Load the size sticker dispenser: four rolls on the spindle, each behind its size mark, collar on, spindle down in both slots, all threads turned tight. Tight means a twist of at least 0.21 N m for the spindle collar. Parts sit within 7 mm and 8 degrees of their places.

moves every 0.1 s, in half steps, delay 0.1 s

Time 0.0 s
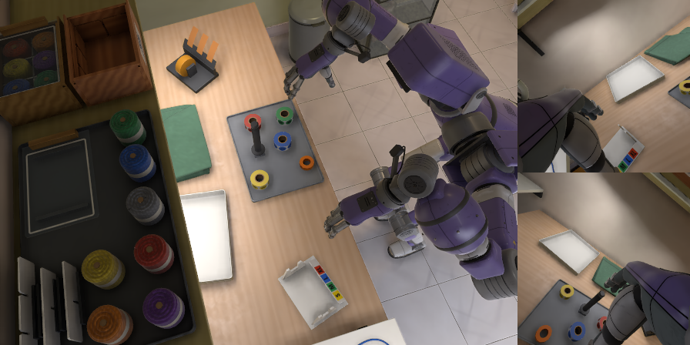C562 R516731430500600500403500474096t515488623i521606624m504606625r487607622e540716504 L537739339500600500597500525096t515512623i521394624m504394625r487393622e609730303

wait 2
R500502500 L500502500
Re501494503 Le504494500
Re500490504 Le507490498
Re502488507 Le510486497
Re502488507 Le510486497
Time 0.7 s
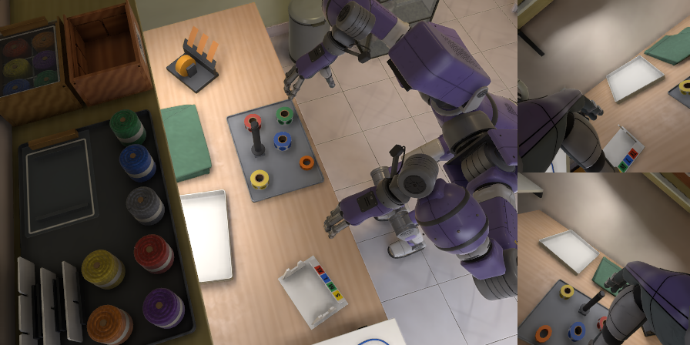C562 R516731430500600500403500474096t515488623i521606624m504606625r487607622e541715505 L537738339500600500597500525096t515512623i521394624m504394625r487393622e610729303

Re502486507 Le510484497
Re502482507 L500502500e512482496
Re501480509 Le512480496
R500502500e503478510 Le514476497
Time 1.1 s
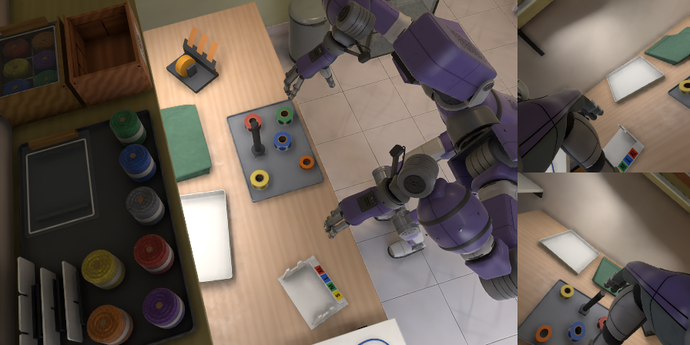C562 R517732430500600500403500474096t515488623i521606624m504606625r487607622e541712506 L537739339500600500597500526096t515512623i521394624m504394625r487393622e612725302

Re503478510 Le514474497
Re503478510 Le514472497
Re503474510 Le516470497
Re505474508 Le515470499
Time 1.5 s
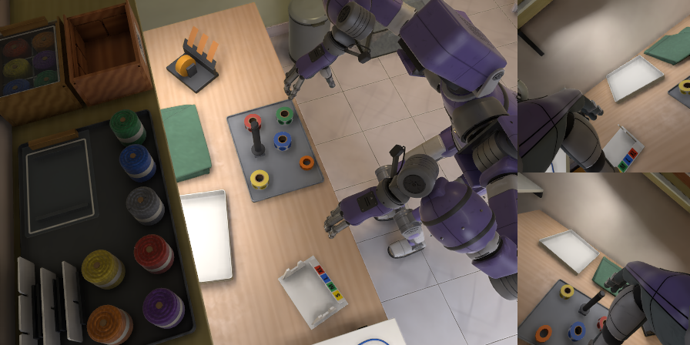C562 R517732430500600500403500474096t515488623i521606624m504606625r487607622e541707508 L537739339500600500597500525096t515512623i521394624m504394625r487393622e615720302

Re503476508 Le513474499
Re503476508 Le511472498
Re506472507 Le513466499
Re506472507 Le513468500
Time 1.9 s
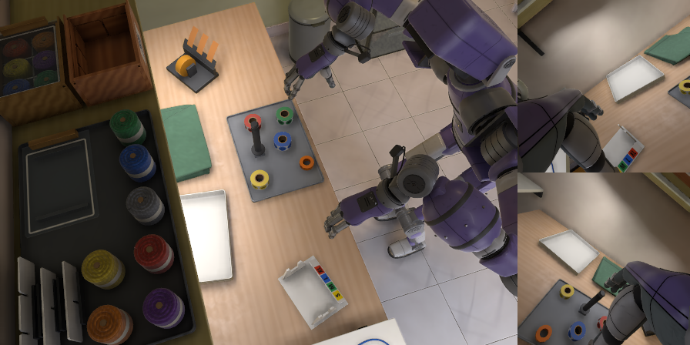C562 R517732430500600500403500474096t515488623i521606624m504606625r487607622e542702510 L537739339500600500597500525096t515512623i521394624m504394625r487393622e618714301

Re506472507 Le513468500
Re507474505 Le510468502
Re507478505 Le508472501
R500500500e506482502 L500500500e506478502
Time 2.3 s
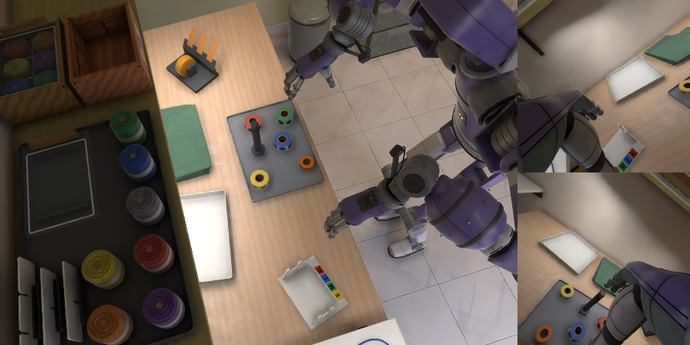C562 R516732430500600500403500474096t515488623i521606624m504606625r487607622e544696511 L537739339500600500597500525096t515512623i521394624m504394625r487393622e621707301

R500496500e505484504 L500496500e506482502
Re506486502 Le506484500
R500496500e504488501 L500496500e504486501
Re502496501 Le502494501
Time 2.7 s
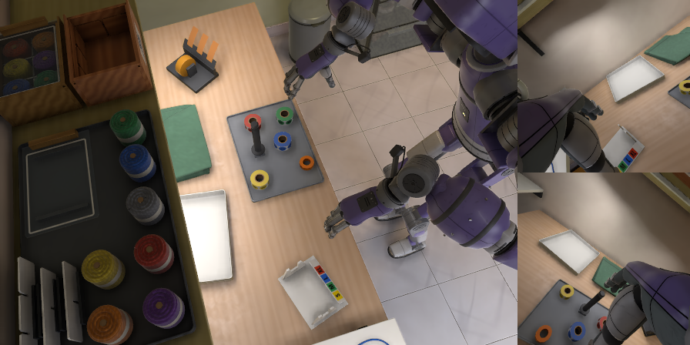C562 R516732430500600500403500474096t515488623i521606624m504606625r487607622e545692512 L537739339500600500597500525096t515512623i521394624m504394625r487393622e622702302

hold
hold
hold
hold
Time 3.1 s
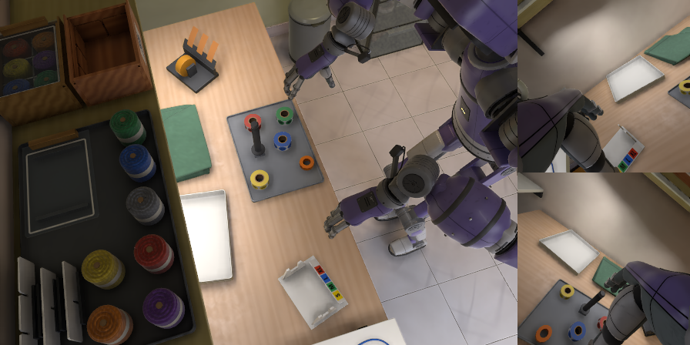C562 R516732430500600500403500474096t515488623i521606624m504606625r487607622e545692512 L537739339500600500597500525096t515512623i521394624m504394625r487393622e622702302

hold
B500498501
B501495502
B502491505
B504487507
B505483509
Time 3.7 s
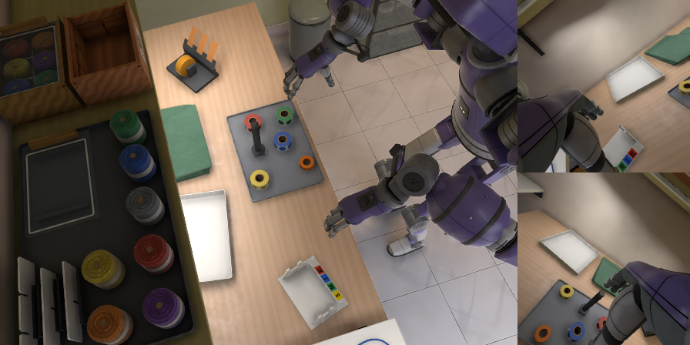C562 R516731430500600500403500474096t515488623i521606624m504606625r487607622e544692513 L537739340500600500597500526096t515512623i521394624m504394625r487393622e622702304

B506479511
B506475512
B507472514
B508469516
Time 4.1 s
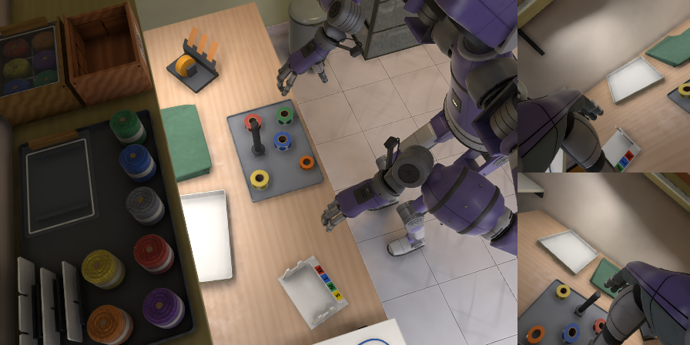C562 R510731435500600500404500470096t515488623i521606624m504606625r487607622e534692519 L535739345500600500596500529096t515512623i521394624m504394625r487393622e621702313

B509467517
B509465518
B509464518
B510463519
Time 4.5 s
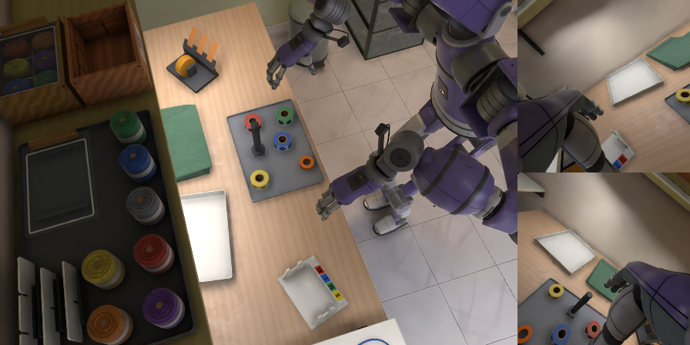C562 R503731442500600500406500465096t515488623i521606624m504606625r487607622e522692527 L531739353500600500594500534096t515512623i521394624m504394625r487393622e620702326

B510462519
B511461520
B510462520
L500500500 B510462520
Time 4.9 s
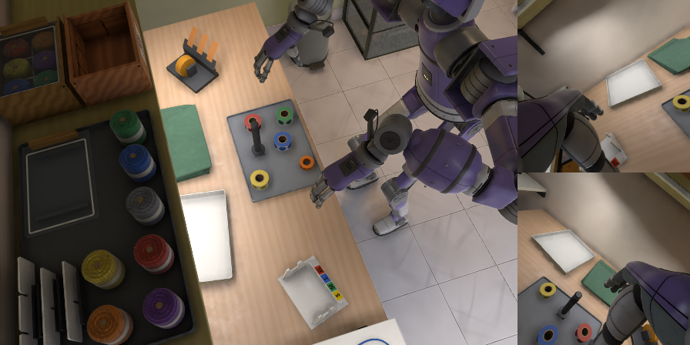C562 R494731449500600500408500460096t515488623i521606624m504606625r487607622e508692535 L527738362500600500592500540096t515512623i521394624m504394625r487393622e617702340

B510462519
B510464518
B509466517
B508468517
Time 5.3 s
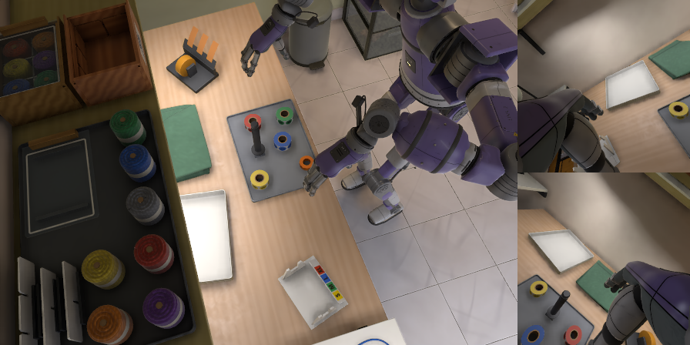C562 R484731455500600500411500455096t515488623i521606624m504606625r487607622e494692542 L523738370500600500589500545096t515512623i521394624m504394625r487393622e614702353

B507471515
B507474513
B506478511
B505481510
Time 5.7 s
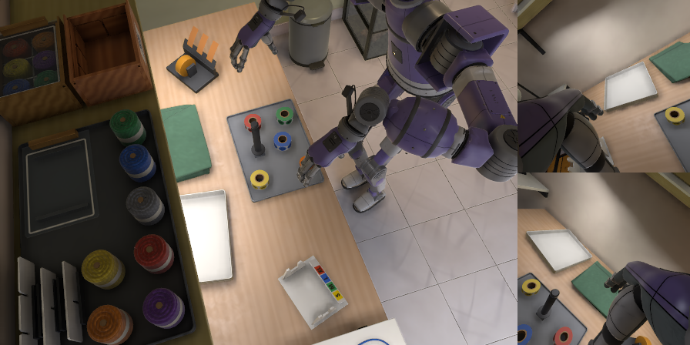C562 R478731459500600500412500452096t515488623i521606624m504606625r487607622e486692545 L520738376500600500588500548096t515512623i521394624m504394625r487393622e612702360

B504485508
B503489506
B502493504
hold
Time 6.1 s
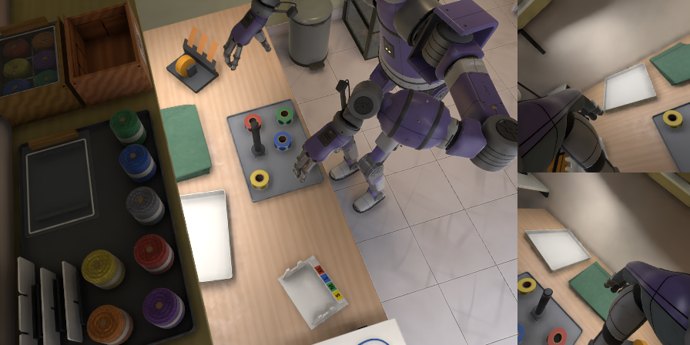C562 R474731461500600500414500449096t515488623i521606624m504606625r487607622e480692547 L518738379500600500586500550096t515512623i521394624m504394625r487393622e610702366

hold
hold
hold
hold
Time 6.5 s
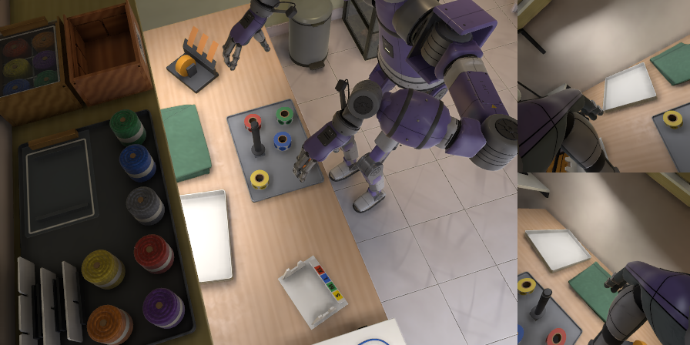C562 R474731461500600500414500449096t515488623i521606624m504606625r487607622e479692548 L518739379500600500586500551096t515512623i521394624m504394625r487393622e610702366

hold
Rr500499500
Ri501500500m501500500r500480501
Ri502500500m502500500r501448487
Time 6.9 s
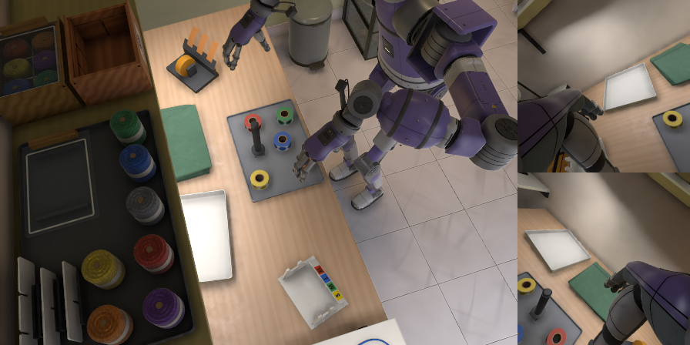C562 R474731461500600500414500449096t515488623i521606624m504606625r487601622e479692548 L518739379500600500586500551096t515512623i521394624m504394625r487393622e610702366

Ri502500500r502438457
Rr502460447
hold
Rr501499488
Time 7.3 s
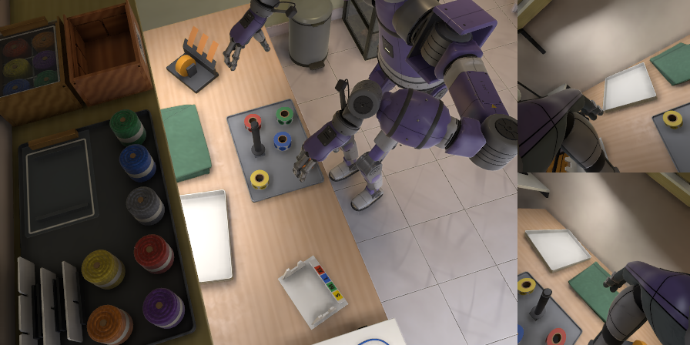C562 R474731461500600500414500449096t515488623i523606624m506606625r489540575e479692548 L518739379500600500586500551096t515512623i521394624m504394625r487393622e610702366

Rr500500495
Rr500500497
Lr500502500
Li501500500m501500500r500520501
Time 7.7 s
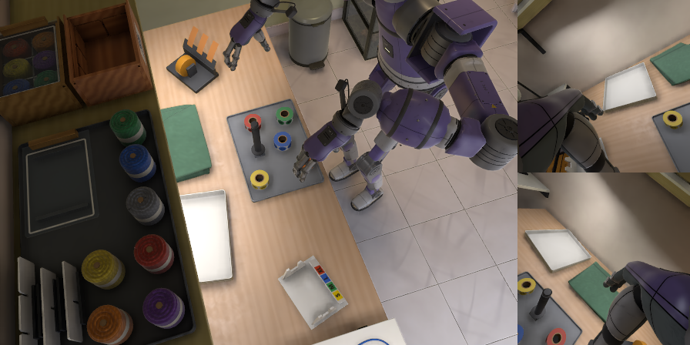C562 R474731461500600500414500449096t515488623i523606624m506606625r490540567e479692548 L518739379500600500586500551096t515512623i521394624m504394625r487393622e610702366

Li502500500r501551487
Li502500500m502500500r502561457
Lr502540448
Lr502514464
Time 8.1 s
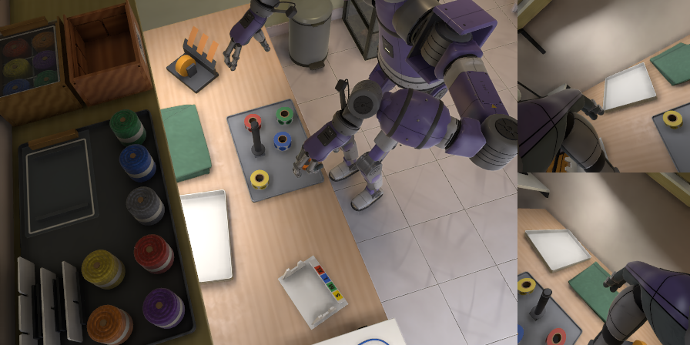C562 R474731461500600500414500449096t515488623i523606624m506606625r490540566e479692548 L518739379500600500586500551096t515512623i523394624m506394625r489459582e610702366

hold
Lr500500494
L500502500t500497501i500506501m500503500
L495510504502498501500t500492501i500511501m500508500
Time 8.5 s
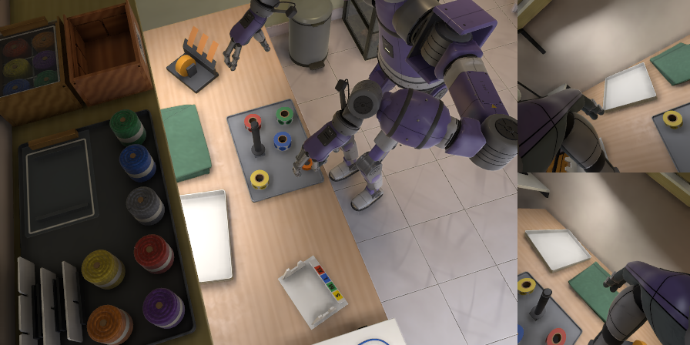C562 R474731461500600500414500449096t515488623i523606624m506606625r490540566e479692548 L518739379500600500586500551096t515512623i523395624m506394625r490460567e610702366

L487520508505496504500t500488501i501514501m500512500
L475538514507492508500t500489500i501506500m500512500
L464554518509486512500t500495500i500504500m500505500
L456570522512482514500t500495500i500503500m500505500
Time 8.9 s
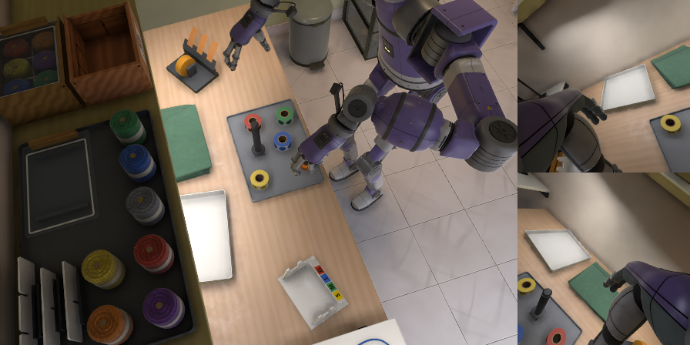C562 R474731461500600500414500449096t515488623i523606624m506606625r490540566e479692548 L513746382495600504583502556076t515499624i524408626m506408625r490460566e607704366

L448582526515480516500t500490501i500505500m500504500r500500499
L447586528517480517500t500497500i500501500m500502500r501500500
L446588530517480517500t500493500i500503500m500504500r500500499e452538502
L446588530517480517500t500503500i500499500m501500500r500500501e449542505
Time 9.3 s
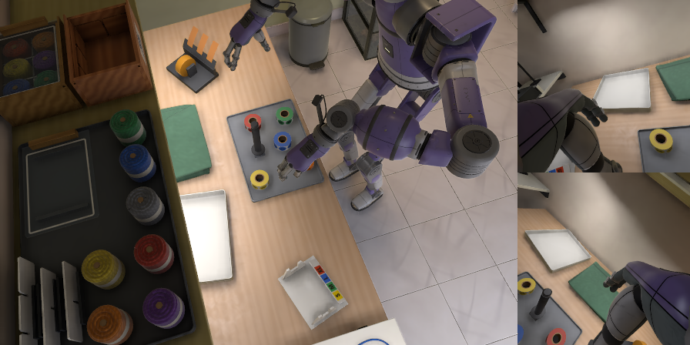C562 R474731461500600500414500449096t515488623i523606624m506606625r490540566e479691548 L501764388482597515573503568066t515492625i524412626m506411625r490460566e597712366

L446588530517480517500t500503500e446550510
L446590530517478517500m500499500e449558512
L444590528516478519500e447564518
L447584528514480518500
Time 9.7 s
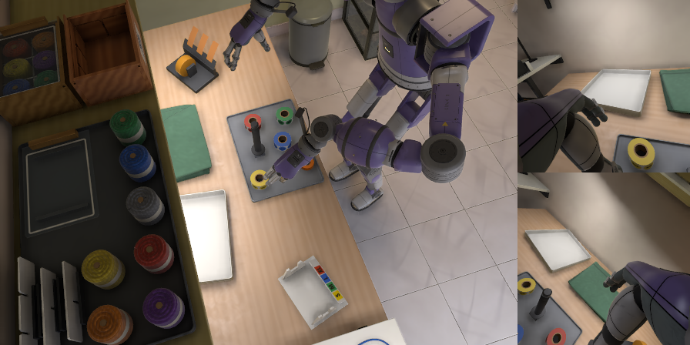C562 R474731461500600500414500449096t515488623i523606624m506606625r490540566e479692548 L490781394469593522563503577069t515495625i524411626m507411625r490460566e588720367

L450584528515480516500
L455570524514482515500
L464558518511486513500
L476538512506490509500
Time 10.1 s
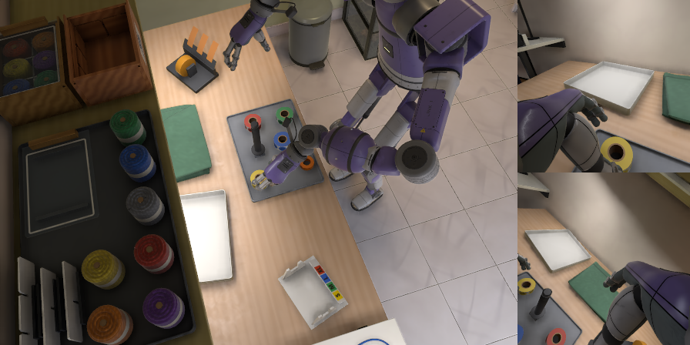C562 R474731461500600500414500449096t515488623i523606624m506606625r490540566e479692548 L479798400455585527552500586069t515495625i524411626m506411625r490460566e577737374

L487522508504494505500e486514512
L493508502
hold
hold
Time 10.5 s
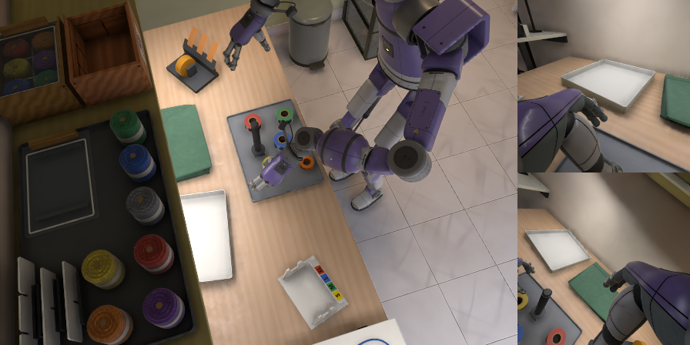C562 R474731461500600500414500449096t515488623i523606624m506606625r490540566e479691548 L477801401452584527549500587069t515495625i524411626m506411625r490460566e575738376

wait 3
L505494504500504500500
L510488510500510500500
L514482518500516500500
L518480526500520500500
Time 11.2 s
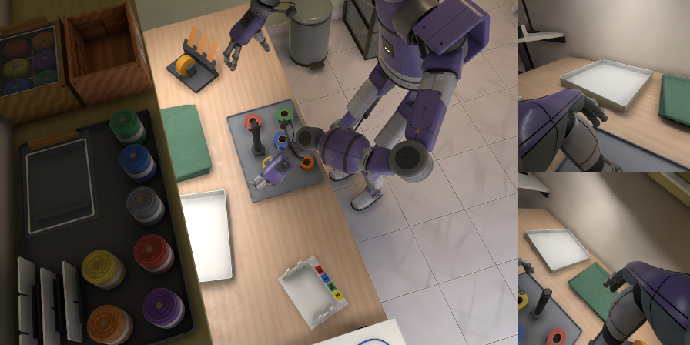C562 R474731461500600500414500449096t515488623i523606624m506606625r490540566e479691548 L478800402453584528552500585069t515495625i524411626m506411625r490460566e577738375

L523488529500526500500
L527498535500530500500
L525510531500526500500
L520516527500522500500
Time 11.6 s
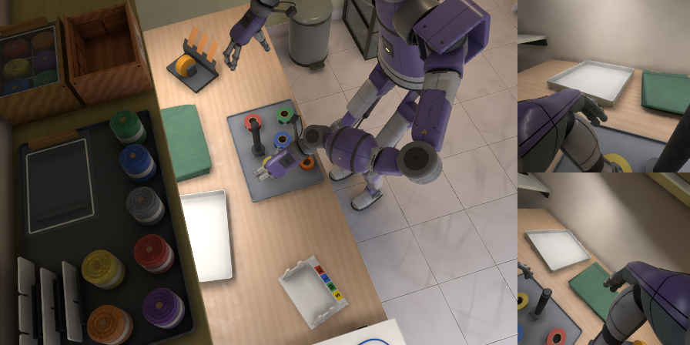C562 R474731461500600500414500449096t515488623i523606624m506606625r490540566e479691548 L483797409459584536567500575069t515495625i524411626m506411625r490460566e581735373

L516518519501516498500
L511514513501512498500
L505508506
hold
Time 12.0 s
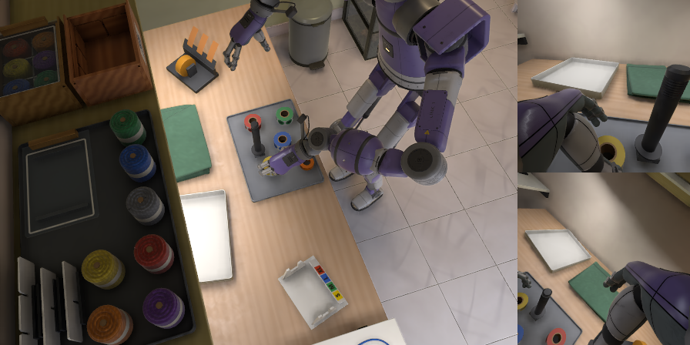C562 R474731461500600500414500449096t515488623i523606624m506606625r490540566e479691548 L487800414465584542576500565069t515495625i524411626m506411625r490460566e583736372

hold
L498510499e494500501
L498522499499500502500t500498500i500502500m500503500
L497532500t500496500i500504500m500505500
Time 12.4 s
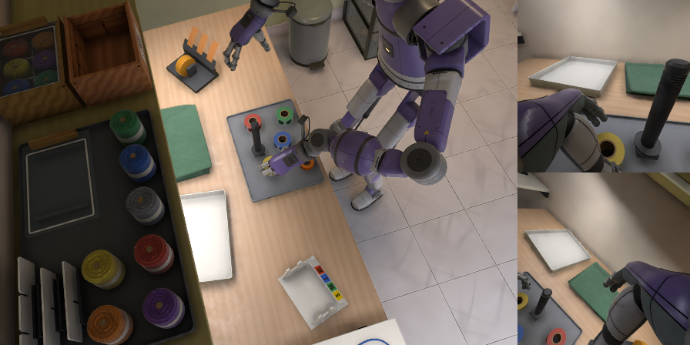C562 R474731461500600500414500449096t515488623i523606624m506606625r490540566e479692548 L487803413465584541576500565068t515495625i524412626m506412625r490460566e583737373

L499536502i500504500m500505500
L500532500t500496500i500504500m500505500
L500524500t500497500i500505500m500505500
L500512500t500497500m500505500
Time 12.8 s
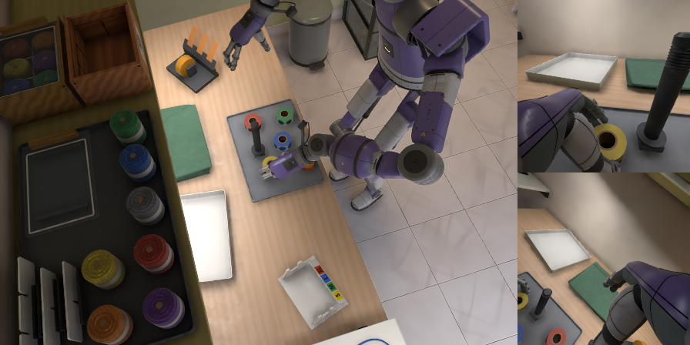C562 R474731461500600500414500449096t515488623i523606624m506606625r490540566e479691548 L486809414465584541576500565059t515491625i524416626m506418625r490460566e582740374

Lt500501500i500505500m500501500
Li500501500m500499500
Lt499495500i500501500m500502500r500500499
Lt500489499i499503499m500505499r500500497
Lt500485499i499506500m500507499
